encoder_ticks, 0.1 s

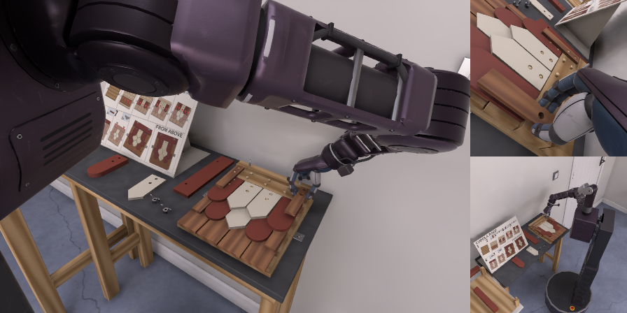R joints 52 70 -82 70 131 -55 -92, 415 -380 66, -5 1 -100, 38 92 -1, 21, tips 13 21 105, 21 54 106, 6 55 105, -9 36 47, -19 36 43. Torso joints 768. Base. Camera -153 -272 475, 86 11 -50, 16 -98 6
2634,2848,1114,2847,3536,1426,1006,21,13,21,105,21,54,106,6,55,105,-9,36,47,-19,36,43,768,0,0,2048

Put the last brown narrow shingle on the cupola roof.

2628,2840,1116,2834,3539,1427,997,6,14,35,102,19,45,103,5,51,104,-9,36,46,-18,36,43,768,0,0,2048
